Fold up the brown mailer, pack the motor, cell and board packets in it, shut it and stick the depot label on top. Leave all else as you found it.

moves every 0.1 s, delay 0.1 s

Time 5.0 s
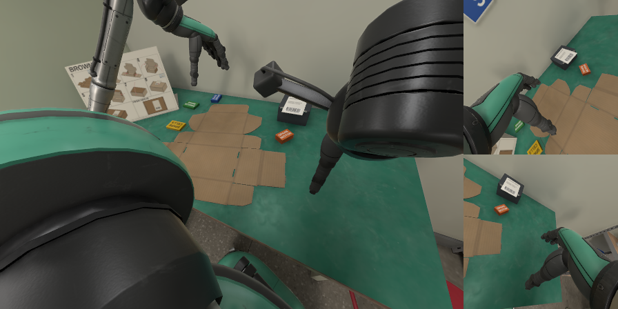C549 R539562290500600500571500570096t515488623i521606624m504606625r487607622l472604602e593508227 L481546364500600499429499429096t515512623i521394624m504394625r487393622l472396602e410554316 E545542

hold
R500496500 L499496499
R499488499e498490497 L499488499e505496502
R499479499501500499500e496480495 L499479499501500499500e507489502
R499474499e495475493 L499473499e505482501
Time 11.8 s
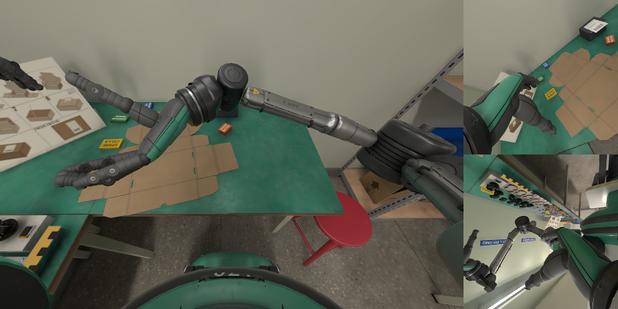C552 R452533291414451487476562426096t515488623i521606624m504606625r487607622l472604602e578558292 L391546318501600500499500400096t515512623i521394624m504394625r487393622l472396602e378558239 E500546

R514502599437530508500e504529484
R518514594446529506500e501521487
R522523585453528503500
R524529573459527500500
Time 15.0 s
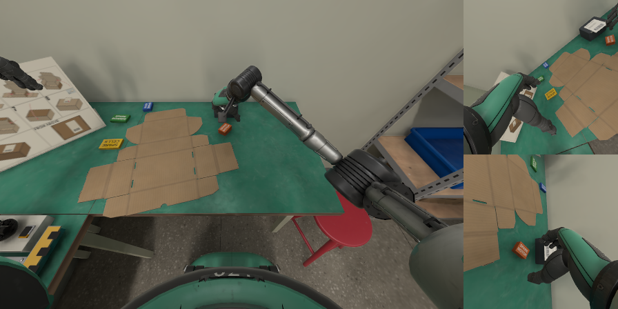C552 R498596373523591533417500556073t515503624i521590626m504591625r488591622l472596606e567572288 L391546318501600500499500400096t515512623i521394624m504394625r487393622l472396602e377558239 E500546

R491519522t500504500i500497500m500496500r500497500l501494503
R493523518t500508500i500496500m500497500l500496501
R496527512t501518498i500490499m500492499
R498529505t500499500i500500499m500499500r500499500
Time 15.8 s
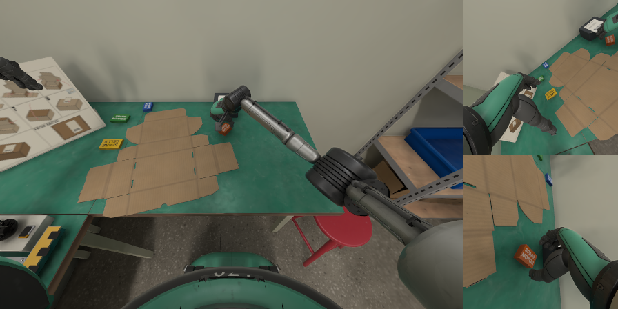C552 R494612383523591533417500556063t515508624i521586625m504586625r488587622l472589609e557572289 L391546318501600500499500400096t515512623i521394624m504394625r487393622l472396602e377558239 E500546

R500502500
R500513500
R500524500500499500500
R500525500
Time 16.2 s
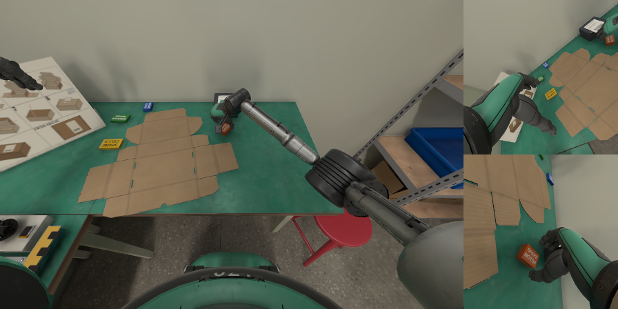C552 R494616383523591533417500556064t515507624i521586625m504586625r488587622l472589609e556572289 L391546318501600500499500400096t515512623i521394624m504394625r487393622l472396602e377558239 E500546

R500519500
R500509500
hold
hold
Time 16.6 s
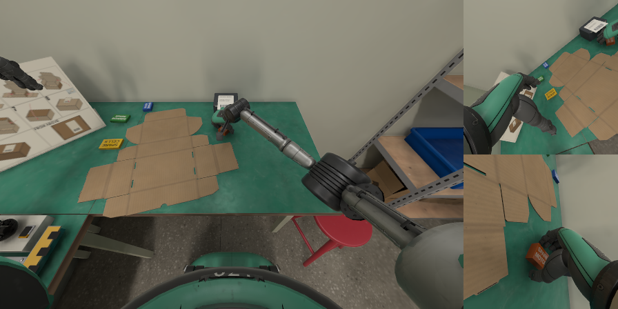C552 R494623383523591534417500556064t515507624i521586625m504586625r488587622l472589609e555574288 L391546318501600500499500400096t515512623i521394624m504394625r487393622l472396602e377558239 E500546

Rt500503500i500498500m500497500r500497500l500496500
Rt500505500i500495500m500495500r500495500l500494500
Rt500505500m500495500r500495500l500495500
Rt500505500i500495500m500495500r500495500l500495500
Rt500504500i500495500m500495500r500495500l500494500
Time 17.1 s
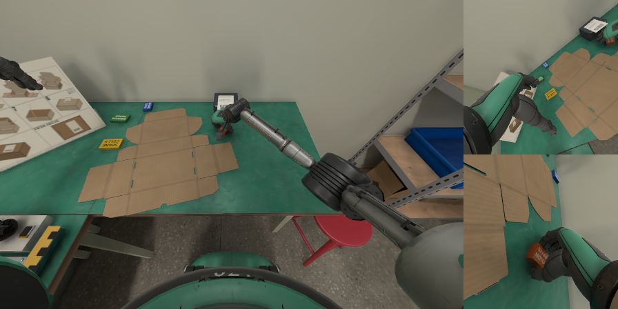C552 R494623383523591534417500556055t515512624i521582625m504581625r488582622l472583609e555574288 L391546318501600500499500400096t515512623i521394624m504394625r487393622l472396602e377558239 E500546

Rt500504500i500495500m500495500r500495500l500494500
Rt500504500i500495500m500495500r500495500l500495500
Rt500504500i500495500m500495500r500495500l500495500
Rt500504500i500495500m500495500r500495500l500495500
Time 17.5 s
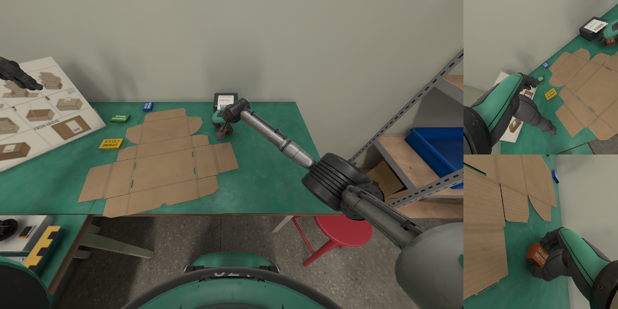C552 R494623383523591534417500556044t515517624i521576626m504575625r488575622l472575609e555574288 L391546318501600500499500400096t515512623i521394624m504394625r487393622l472396602e377558239 E500546

Rt500504500i500495500m500495500r500495500l500495500
Rt500504500i500495500m500495500r500495500l500495500
Rt499500500i500494500m499500500r500495500l500495500
Rt500504499i500498499m500500499r500496500l500498500
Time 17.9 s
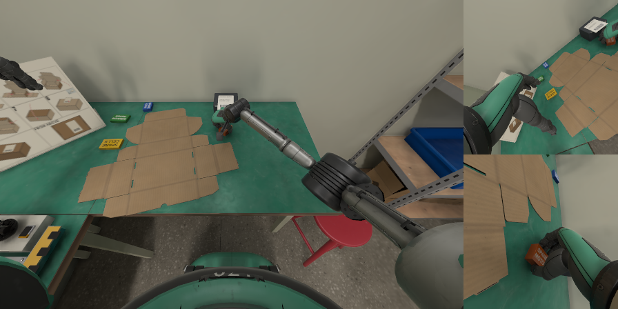C552 R494623383523591534417500556037t515519625i521571626m504570626r488569622l472569609e555574288 L391546318501600500499500400096t515512623i521394624m504394625r487393622l472396602e377558239 E500546

Rt500509498i500497499m500499499r500499500
Rt501515497i500496498m500497499r500499499
Rt500513498i500495499r500498499
Ri500494499
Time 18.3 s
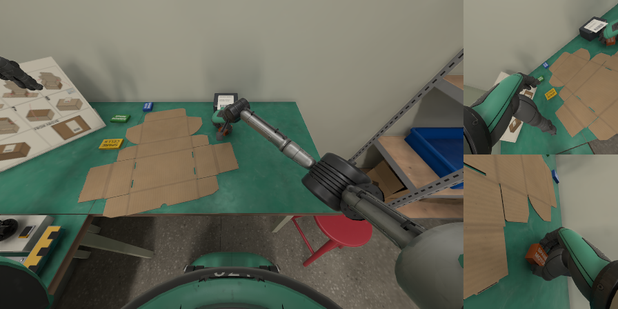C552 R494623383523591534417500556035t516521624i521571625m504570625r487569622l472567609e555574288 L391546318501600500499500400096t515512623i521394624m504394625r487393622l472396602e377558239 E500546

Ri500493499m501496499r500498500
hold
hold
hold
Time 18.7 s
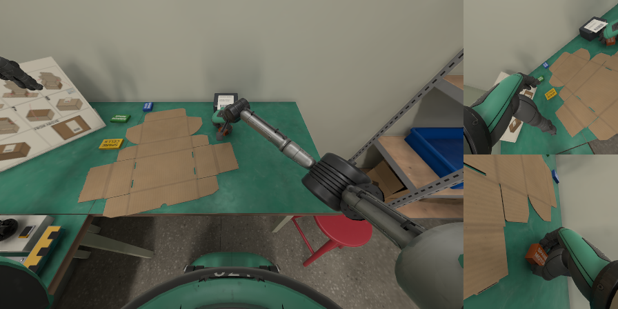C552 R494623383523591534417500556035t516521624i521570625m504570625r487569622l472567609e555574288 L391546318501600500499500400096t515512623i521394624m504394625r487393622l472396602e377558239 E500546

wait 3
R506487496500501500500
R514475492500502500500
R528474485500504501500
R540481479499505500500
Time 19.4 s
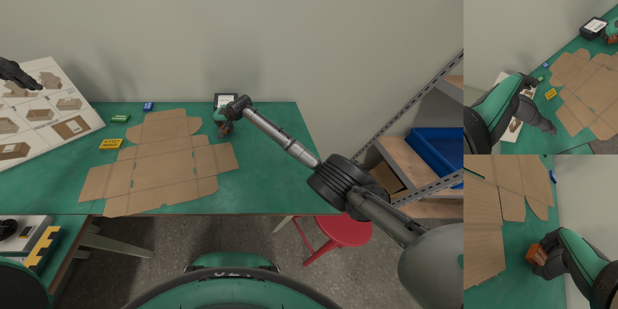C552 R497618381523591534418500557035t516520624i521570625m504570625r487569622l472568609e559575287 L391546318501600500499500400096t515512623i521394624m504394625r487393622l472396602e378558238 E500546

R548488478499506500500
R551494480500507500500e544506481
R552499482500508500500e543503479
R552500483499508500500
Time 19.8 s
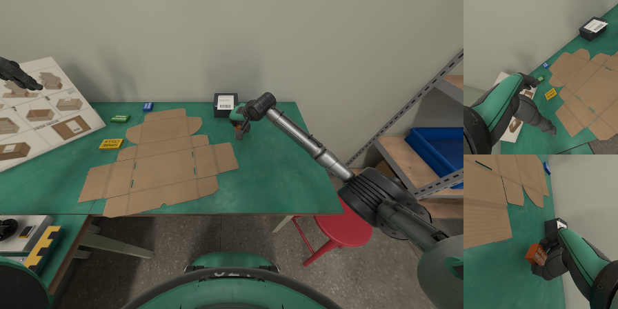C552 R516612372525591532423499564035t516520624i521570625m504570625r487569622l472568609e578579280 L391546318501600500499500400096t515512623i521394624m504394625r487393622l472396602e377558239 E500546

R553501482499507499500
R553501483499507499500
R552501483499508500500
R552501483500508500500
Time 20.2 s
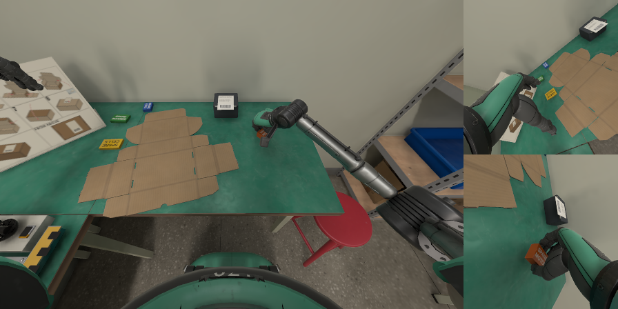C552 R539612364529591528430500572035t516520624i521570625m504570625r487569622l472568609e594579269 L391546318501600500499500400096t515512623i521394624m504394625r487393622l472396602e377558239 E500546

R550503483500507500500
R548507483499506500500
R541515485499505500500r501497499
R533522488500504499500
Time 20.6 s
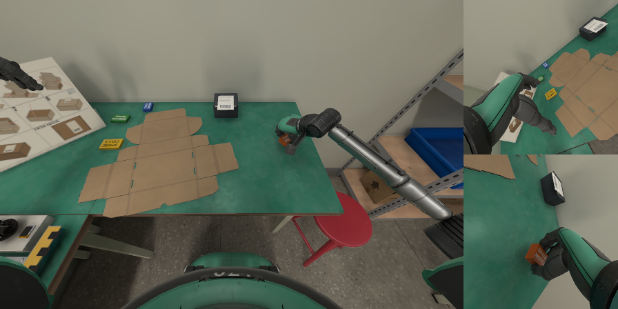C552 R560614357531592525438500579035t516520624i521570625m504570625r487569622l472568609e608575257 L391546318501600500499500400096t515512623i521394624m504394625r487393622l472396602e377558239 E500546

R519522493
R507517497
R501509500
hold
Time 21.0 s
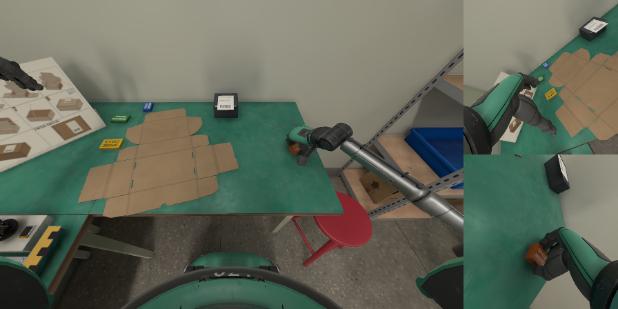C552 R569622353533591524441500581035t516520624i521570625m504570625r488568622l472568609e612574251 L391546318501600500499500400096t515512623i521394624m504394625r487393622l472396602e377558239 E500546

hold
R500500500
Rt499509499i500496500m500498500r500499500
Rt500503500i500499500m500499500
Rt500499500i500501500m500501500r500501500
Rt500499500i500501500m500501500r500501500l500502500
Rt500498500i500502500m500502500r500502500l500503500
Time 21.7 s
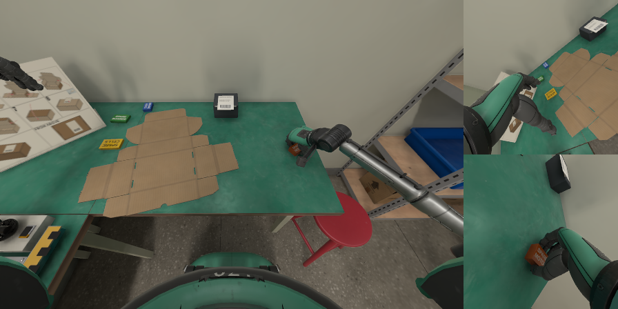C552 R570623353533591524441500581037t516518625i521571626m504571625r488569622l472568609e612574251 L391546318501600500499500400096t515512623i521394624m504394625r487393622l472396602e378558239 E500546

Rt500498500i500503500m500503500r500503500l500504500
Rt500495500i500508500m500507500r500508500l500507500
Rt500491500i500515500m500511500r500514500l501514500
Ri500516499m500510500l500515500
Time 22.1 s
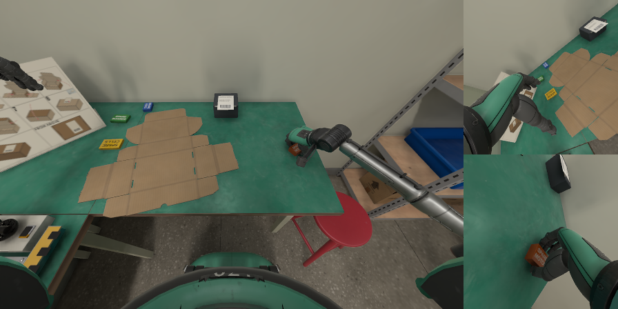C552 R569623353533591524441500581046t516515625i521576626m504576625r488575622l472574609e612574251 L391546318501600500499500400096t515512623i521394624m504394625r487393622l472396602e377558239 E500546

Rt499496500i500513499
Ri500504500r500503500
Ri500497500
Ri500495500
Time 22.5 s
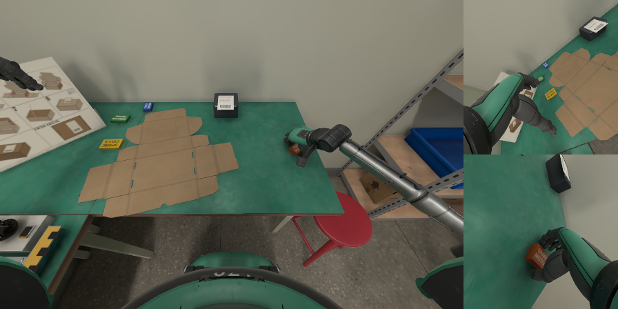C552 R570623353533591524441500581063t515509625i521590625m504584625r488585622l472587609e612574251 L391546318501600500499500400096t515512623i521394624m504394625r487393622l472396602e377558239 E500546

Ri500496500
hold
hold
R498486501t500494500i500506500m500506500r500506500l500505499 L498516503499498500500i500502501r500505500l500503502
R494473502t500488500i500511500m500512500r500511500l500509497 L496532506498496500500t500493502i500504501m500502500
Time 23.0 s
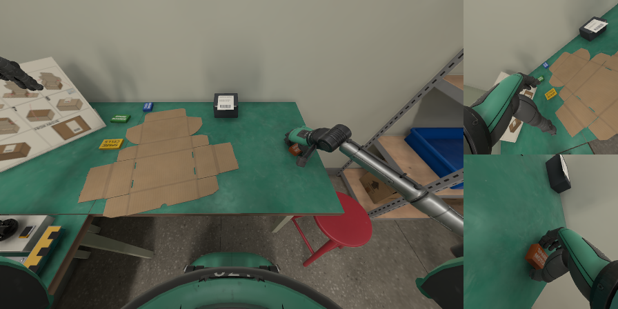C552 R569623353533591524441500581061t515509625i521585625m504584625r488585622l472588609e612574251 L391547319501600500499500400096t515512623i521394624m504394625r487393622l472396602e377558239 E500546

R481470505499501501500t500484499i500515500m500516500r500513499l500512495 L495540507498496500500t500498501i500502501r500501500l500501501
R467474507498503503500i500509501r500511499l500509496 L495539508499496500500t500496501i500504501r500501500l500501500
R457483505496505504500r500507500l500505498 L494539508499495500500t499500500i500501500m500503500
R452493503495507506500t500498500i500501500 L494539507498495500500t500499500r500501500
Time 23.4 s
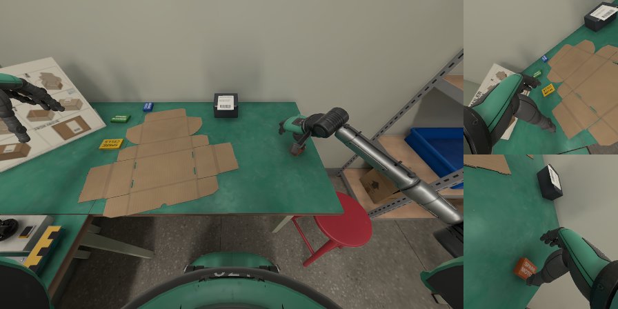C552 R559611355531593521443500582093t515493624i521601626m504601625r488600621l472601604e608575256 L389564322501600497506497400096t515508624i521399626m504396625r488397622l472400605e381567236 E500546

R451498502495508507500 L495539507498496500500
R451499501495508507500 L495538507498496500500i500499500
R451499500494508506500i500503499 L495538507498495500500
R451500500494508506500 L495538507499495500500
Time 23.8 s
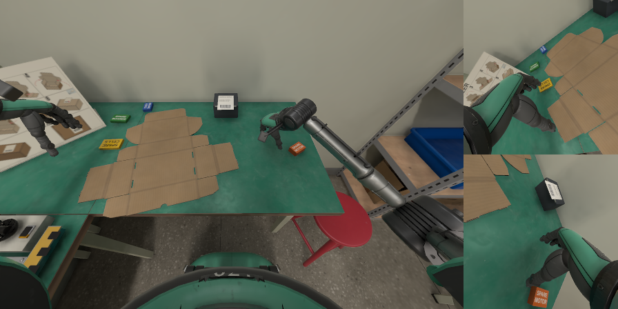C552 R538610356523597510453502589093t515492624i521598627m504601625r488603622l472601604e595581267 L387580324502600494512493401095t515508624i521398625m504398625r488398622l473402606e385573232 E500546

R451500501495508507500 L495538507499496500500
R451500500495508507500 L495538507498496500500
R452499500495508507500e464500516 L496537507499496501500
R452500500495508507500 L496535506499496501500
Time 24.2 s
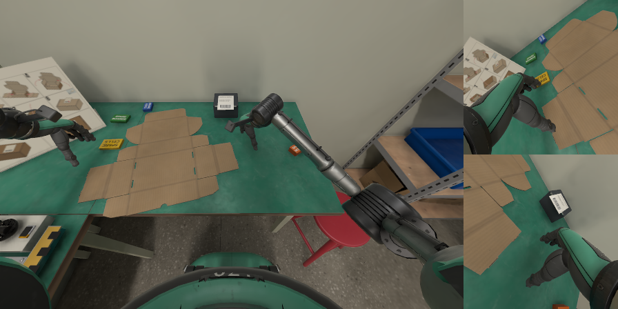C552 R516611356514599500464505593093t515492624i521599626m504601625r488603622l472601604e578584275 L385597327502600491519491402095t515508624i521398625m504398625r488398622l473402606e388578230 E500546

R453501500495508506500 L497532504499497500500
R454503500495507506500 L498530502500498500500
R461509498496506505500 L498528501500499500500
R468515496498504503500 L500526500500499500500
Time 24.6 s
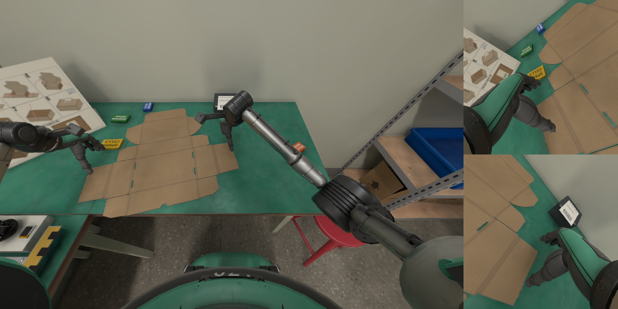C552 R496612356504599491475510596093t515492624i521599626m504601625r488603622l472601604e562583280 L384611329502599490523490403095t515508624i521398625m504398625r488398622l473402606e390581229 E500546

R475520495 L500524499
R481521495 L501522499
R490513496 L500514500
R497505498
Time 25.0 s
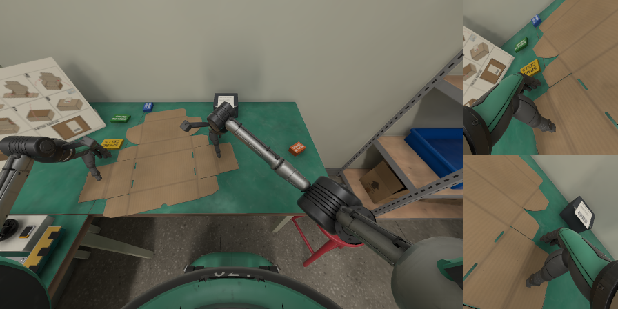C552 R486620354503599489477511597093t515492624i521599626m504601625r488603622l472601604e553584279 L384622329502599490524489403095t515508624i521398625m504398625r488398622l473402606e393584227 E500546

hold
hold
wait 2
R500500500 L500501499
R500502500 L501503498
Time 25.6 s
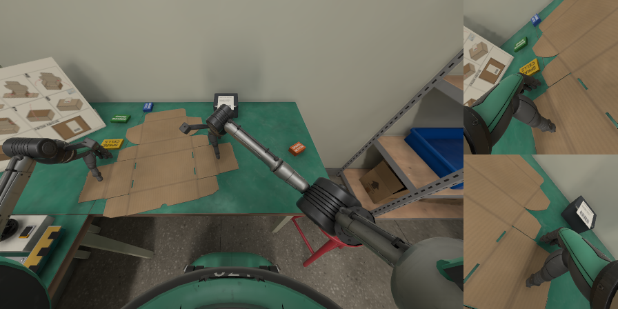C552 R486621353503599490477511597093t515492624i521599626m504601625r488603622l472601604e553585279 L384622329502599490524490403095t515508624i521398625m504398625r488398622l473402606e393584227 E500546

R500504499 L501504498
R500505499 L501504499
R500505500 L501505499
R500505500 L501505498
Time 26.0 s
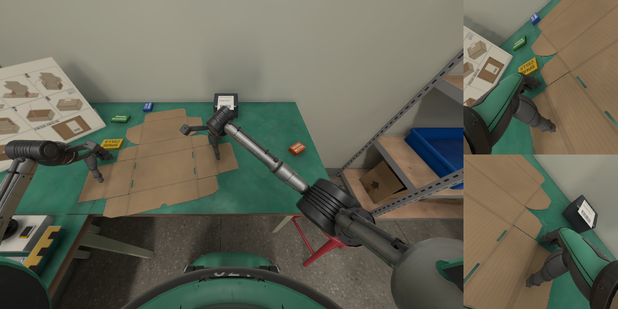C552 R485622353503599490477511597093t515492624i521599626m504601625r488603622l472601604e553585278 L384624328502599490524490403095t515508624i521398625m504398625r488398622l473402606e394585227 E500546

R501506499 L501505498
R500500500m500501500 L500500500
R500499500m500501501
hold
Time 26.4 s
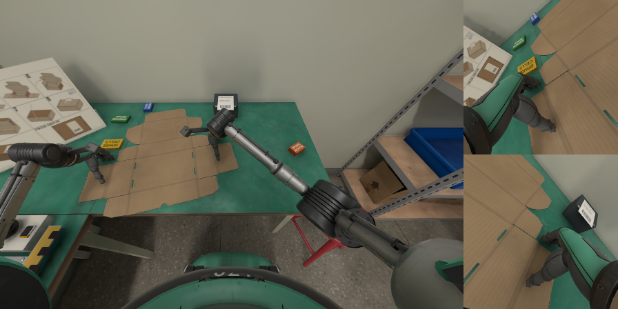C552 R485623354503600491477510597094t515492624i521599626m504602625r488603622l472601604e553586279 L384624328502600491524490403095t515508624i521398625m504397625r488398622l473402606e394585226 E500546

hold
hold
hold
R502501496 L503500497
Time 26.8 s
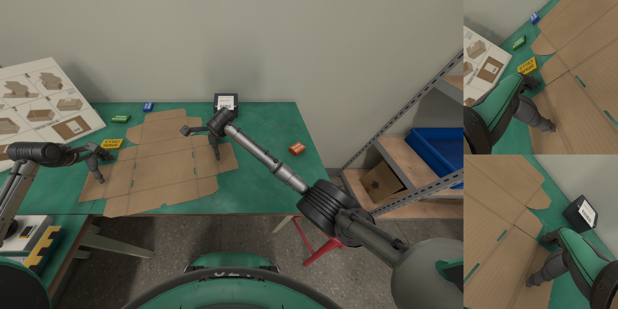C552 R485623353503599490477510597094t515492624i521599626m504602625r488603622l472601604e553585278 L384624328502599490524490403095t515508624i521398625m504398625r488398622l473402606e394585226 E500546

R505501492 L506500494
R507501488 L507500493
R507501486499501500500m499498500 L507500492
R508501483m499497500 L508501490499501500500m500502501
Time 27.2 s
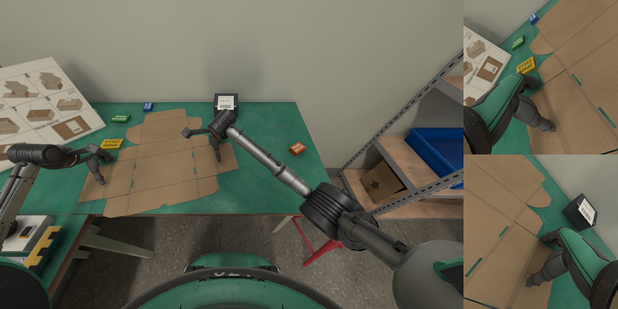C552 R487623350503599490477510597095t515492624i521599626m504604625r488603622l472601604e555587276 L386624326502599490524490403095t515508624i521398625m504397625r488398622l473402606e395585224 E500546

R511501480499502500500 L509501487499502500500
R514501476499503500500i500503499m500497500 L513501483499503499500m501503501
R517501472499503500500 L517501479499504499500
R520501470499503500500 L522501478499504500500
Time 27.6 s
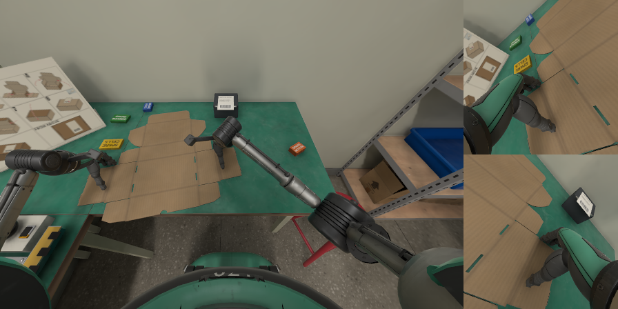C552 R491623342502599490479510597095t515492624i521600626m504602625r488603622l472601604e561591271 L390624321502599490522490403096t515508624i521397625m503396625r488398622l473402606e396586219 E500546

R523501471499504500500i500502499m500498501 L525502479499504500500i500502500m501504500
R525501472499504499500 L528502481499505499500
R527501473499504499500i500502498 L530502482499505499500i501503501
R529501475499503499500i500502498 L532502485499504499500
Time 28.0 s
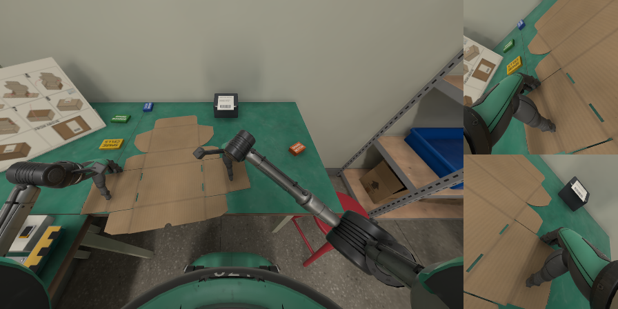C552 R500623330501600490484510598095t515492624i521601626m504602625r488603622l472601604e571595262 L399624312501600491516490402095t515508624i520398625m504399625r488398622l473402606e399586210 E500546

R531501477499503500500i500504497e529499481 L533502488498504500500m500502500
R532501480499503500500i500506497m500499500 L535502491498504499500
R533501482499503500500 L535503494498504499500
R534501484498503499500i500500501 L535503495499504499500m500501500
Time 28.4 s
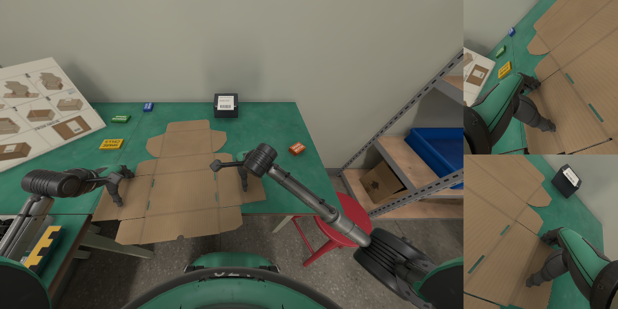C552 R513623320501600491489509599095t515492624i521603624m504601625r488603622l472601604e583596253 L413624307501600490511490401094t515508624i520398625m504399625r488398622l473402606e402587206 E500546

R535501486498503499500i500497502 L536503495499504499500i503501501m501501501
R536501487499503500500i500496502 L535503496498504500500m501500501
R536501487499503500500 L535503497498504500500
R535501488499503500500 L534503497498503499500i504501500
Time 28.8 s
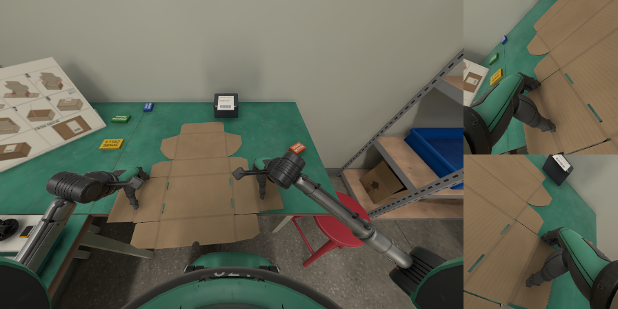C552 R528623313500599490493510599096t515492624i521603625m505602625r488603622l472601604e596592244 L427624305500600491507491401094t515508624i519399626m504399625r488398622l473402606e404589206 E500546

R534501490499503500500e529479481 L534504497498503499500
R534502490499503499500m499499500e529477482 L532504498498504499500i504500500
R533502491499503499500 L531504498m501500500
R529502492499503500500 L528504498498503499500i505498499
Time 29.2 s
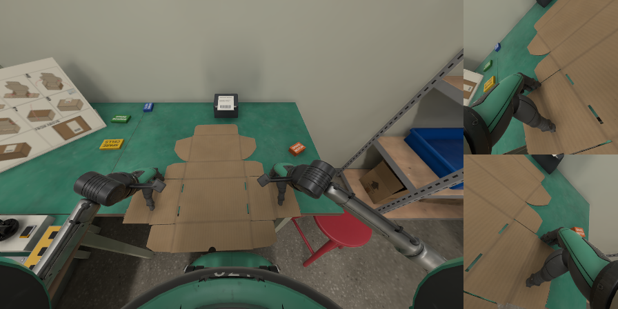C552 R542623308500599490497510599095t515492624i521602625m505601625r488603622l472601604e608584235 L440624305499600491503491400092t515508624i520401626m504399626r488398622l473402605e407592210 E500546

R525501494m498499501 L525504499498503499500m501499500
R521501495499502500500 L521504499498503499500i505497499
R517501496 L517504499i505496498
R510502497 L511504499i505496498
